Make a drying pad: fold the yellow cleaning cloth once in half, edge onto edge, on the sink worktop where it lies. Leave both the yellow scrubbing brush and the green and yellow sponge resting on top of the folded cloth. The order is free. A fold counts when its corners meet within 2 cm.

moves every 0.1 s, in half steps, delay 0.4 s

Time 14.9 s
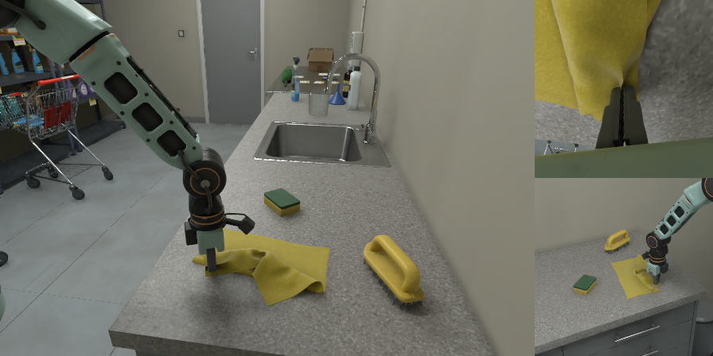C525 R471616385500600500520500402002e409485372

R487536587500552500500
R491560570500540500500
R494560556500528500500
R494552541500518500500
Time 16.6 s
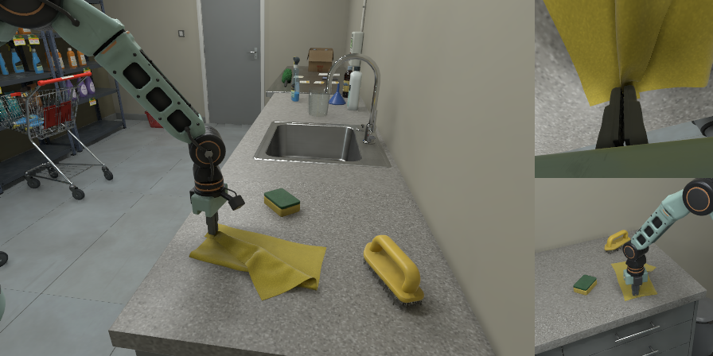C525 R467619413500600500466500406004e406489395

R500484500
R501468504
R501444504500500500515
R499412496
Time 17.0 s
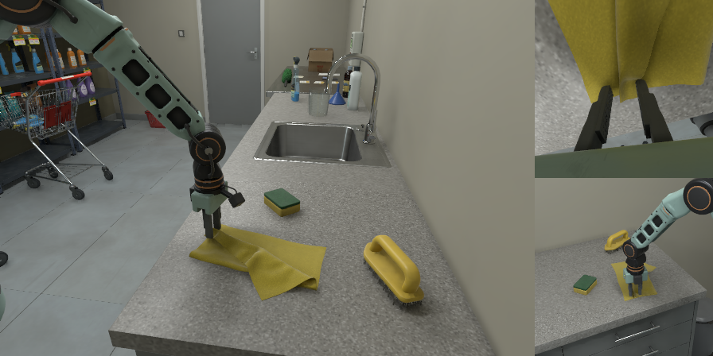C525 R467617413500600500466500406028e405488394

R497388482500500500540
R490378459500500500540
R485384444500500502540
R486406446
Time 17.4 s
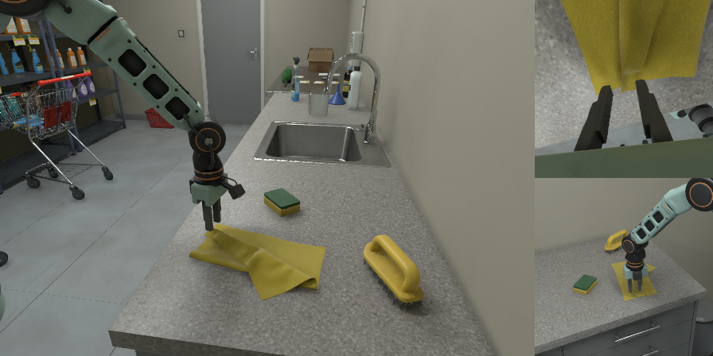C525 R468609413500600500466500406028e402483394

R489432457
R492464477
R496484490
hold
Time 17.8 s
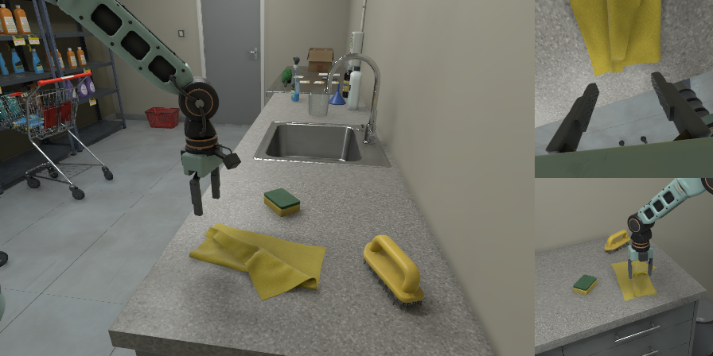C525 R466589405500600501466501406068e394470387

hold
hold
hold
hold
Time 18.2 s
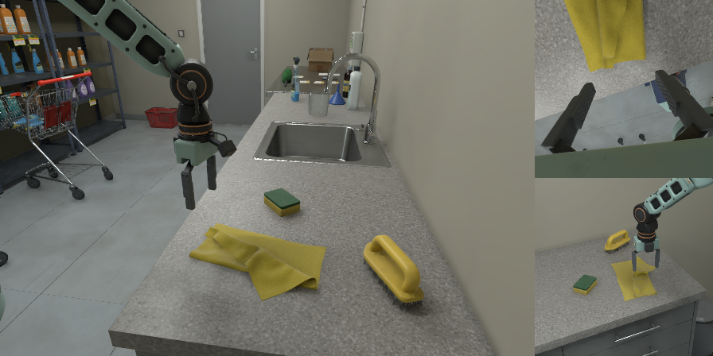C525 R465585402500600500466500406080e392467385

R516512483500510500495
R535524466500522500484
R562544440500540500500
R581558423500552500475
R593568411500562498500
R601572405500564498488
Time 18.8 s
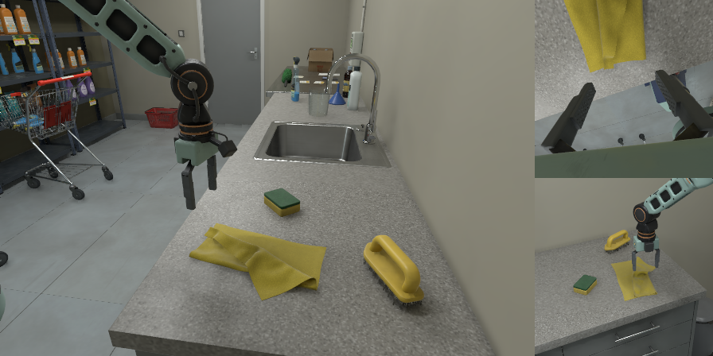C525 R467586400500600500462500408077e394469384

R600574404500566498500
R599572406500564500492
R584568418500558500500
R567564435500548498500
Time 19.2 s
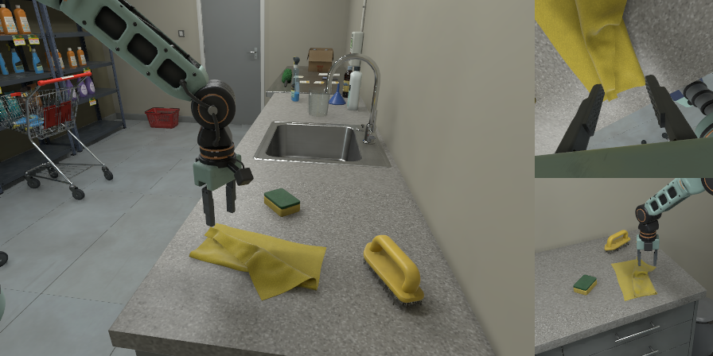C525 R483597386500600500433500426040e406482381

R542558459500530498500
R525552476
R513548490
R506542497500500498495
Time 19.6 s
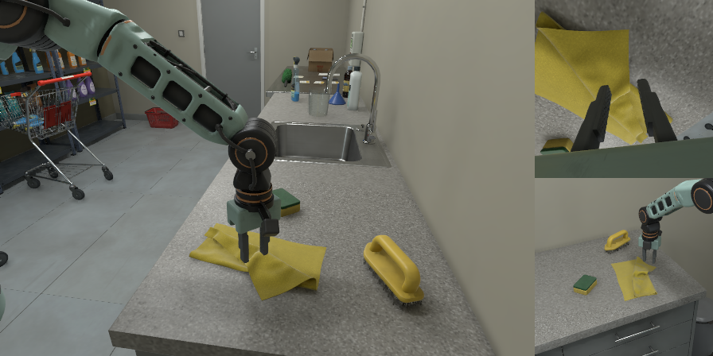C525 R497608372499600500413499451032e417502376

R502530500
R502516500500500500489
R500512500
R502512502500500500490
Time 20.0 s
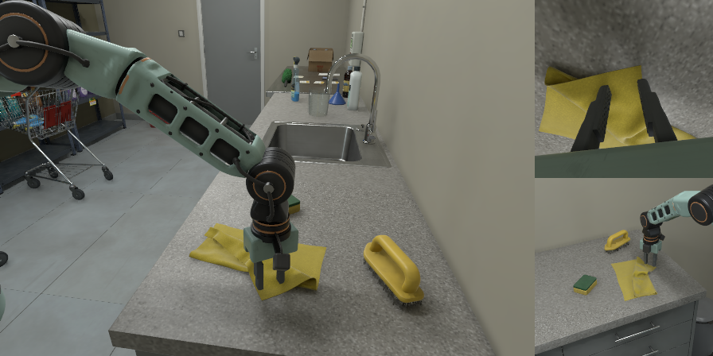C525 R501619368500600500408500460032e420511374

R502508502500500500493
R502508502500500500492
R502508502500500500497
R502504502500500500497
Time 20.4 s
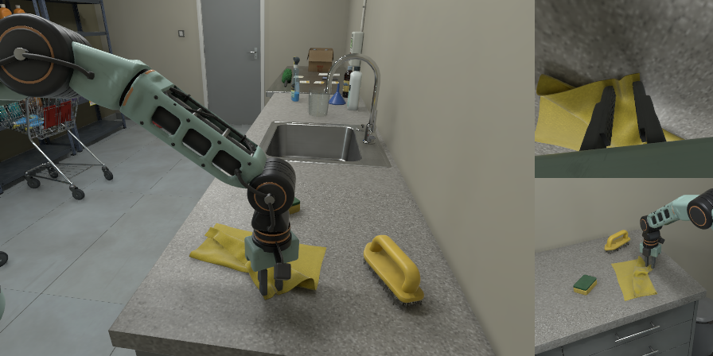C525 R502620368500600500408500460016e421513374

R502506502
R505508503
R502512502
R502510502
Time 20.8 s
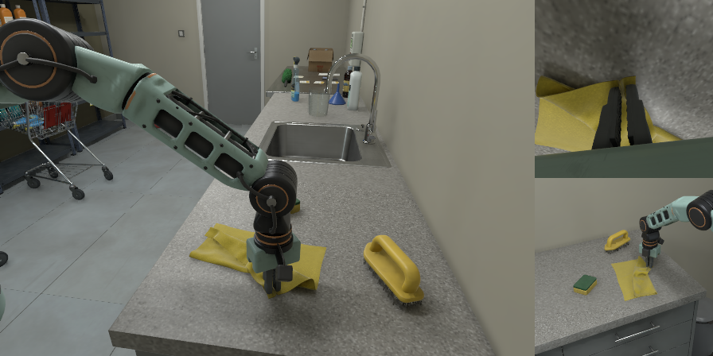C525 R502621368500600500408500460006e421514374

hold
hold
hold
R509484509498490498500
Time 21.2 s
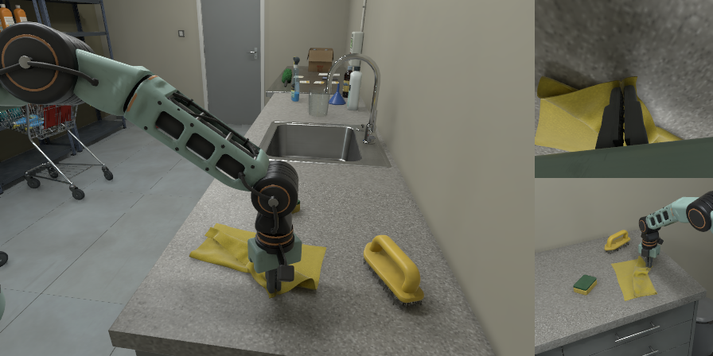C525 R503622369500600500408500460002e421515374

R521458519495478495500
R537426533492464489500
R547408541488452486500
R559416554485436482500
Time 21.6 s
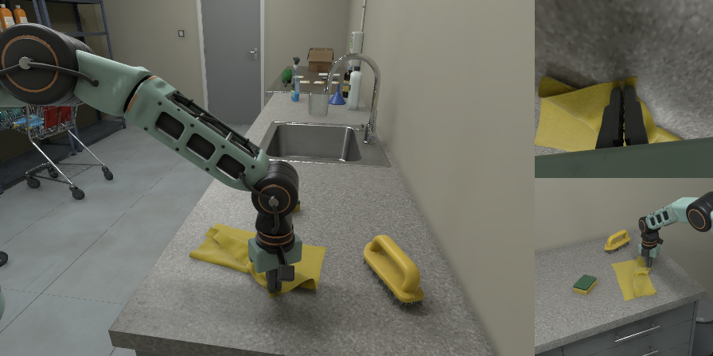C525 R503621369500600500409500459002e421515374

R568442562481426481500
R571490566481426481500
R567534565483434482500
R553558555488450488500
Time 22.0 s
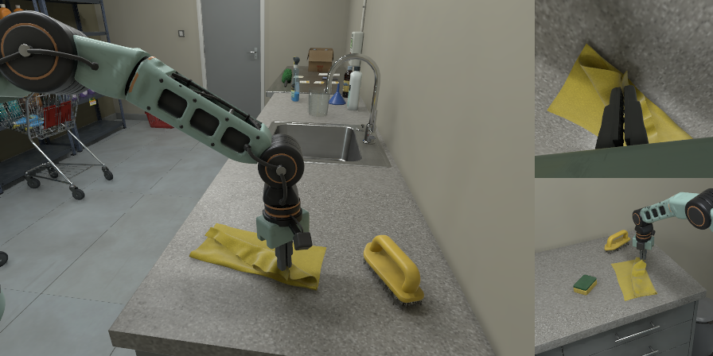C525 R513607377510599494427503431002e419511378

R541560544493464491500
R530552534495478493500
R524546525497486494500
R515530516497492496500
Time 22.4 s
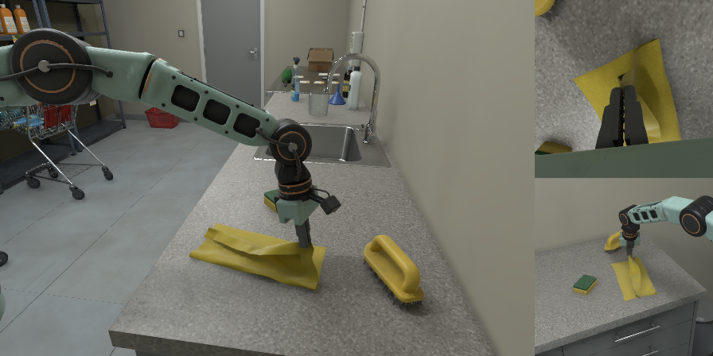C525 R523610387521597490456501410002e421521383

R507514507500496498500
hold
hold
hold
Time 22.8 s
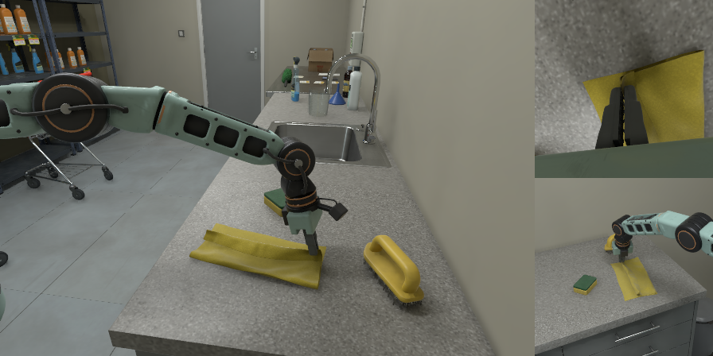C525 R527619392526596490466500406002e422534383

R498496500500500500515
R498492500500500500526
R498488500
R496488501
R496488501
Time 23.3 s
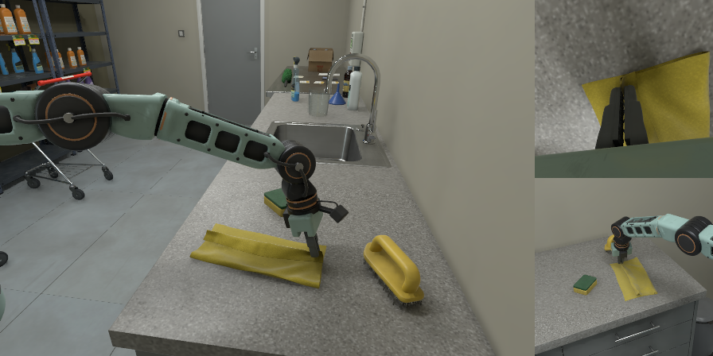C525 R527619392526596491466500406002e422535383

R494486503
R495464507
R490444512500504500507
R470434513504524501500
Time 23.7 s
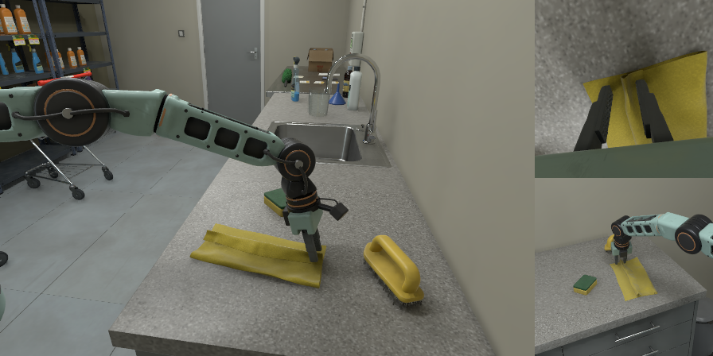C525 R527617392526596491466500406028e422532384

R445438513509548505517
R418458509513572506500
R400476505515588508524
R387492503518596509500
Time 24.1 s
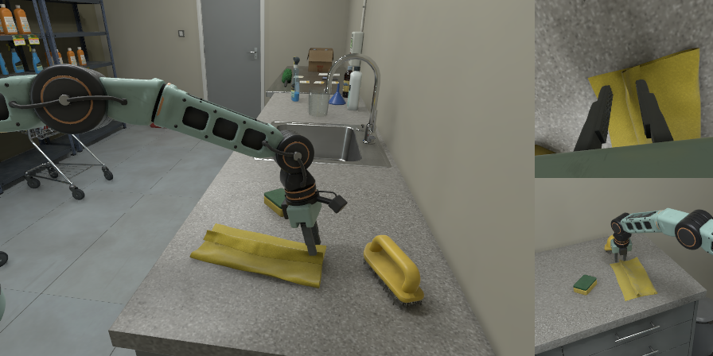C525 R525609394526596490463501407028e421523386

R383496502518598509510
R381498502518600509500
R381498504518600509510
R384498506518600509500
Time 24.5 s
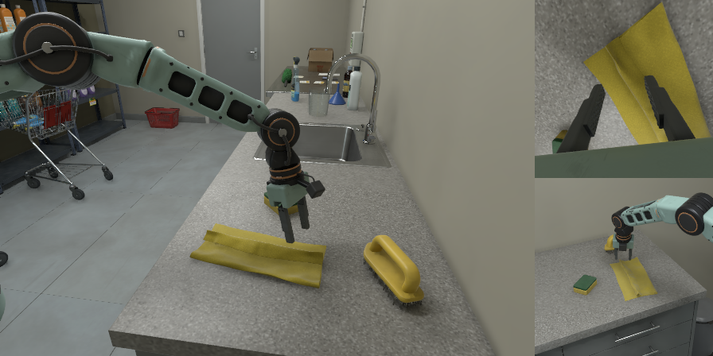C525 R510604395517598489424506435055e414505392

R389500505518596509505
R408506506516584510500
R432516508511566508500
R459534512507540505500
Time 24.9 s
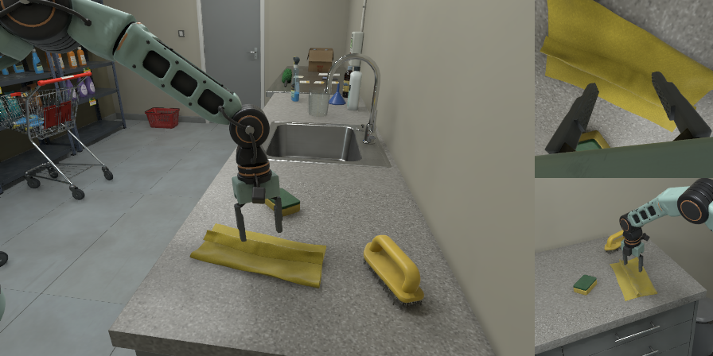C525 R489604395506600493401506491075e406492397

R480548515
R495552521
R507546529
R515530542
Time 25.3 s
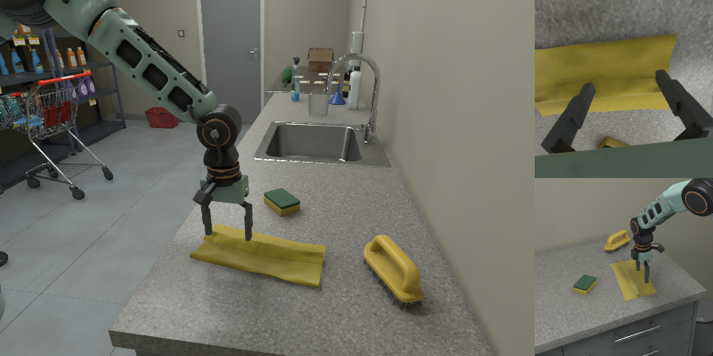C525 R477605396501600499405501531080e402487399

R518514554
R521502559
R522498563
R524498561
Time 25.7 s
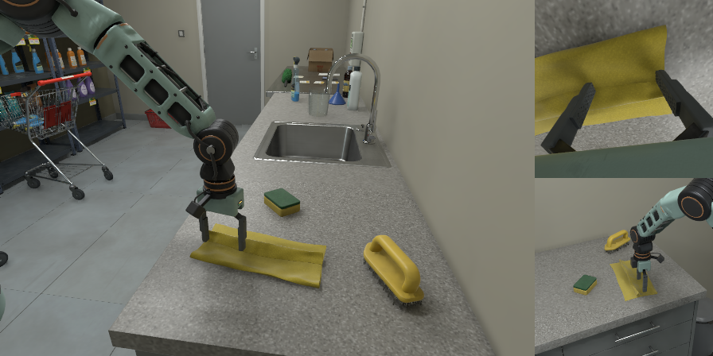C525 R476614400500600500406500535080e404493402

R522494561
R521486559
R523472555
R527442546
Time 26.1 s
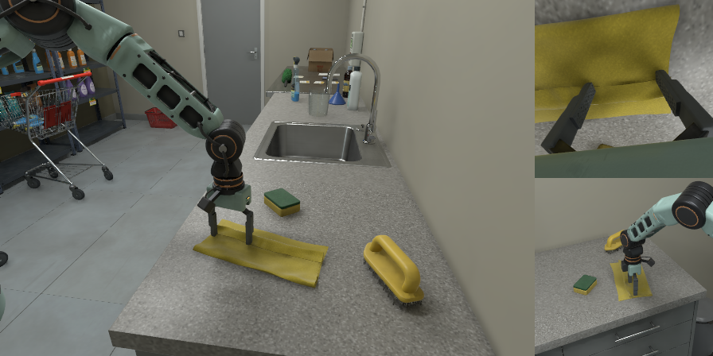C525 R480615412500600500406500535080e405498407

R536414537
R553398514
R570396493
R583400477
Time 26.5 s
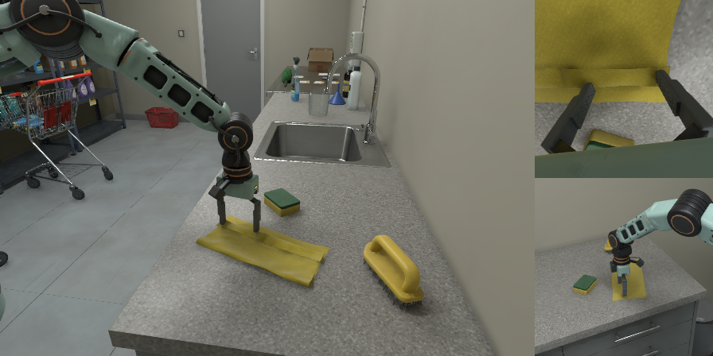C525 R484610422500600500406500535080e404501410

R585406475
R571422477
R554442482
R530466487
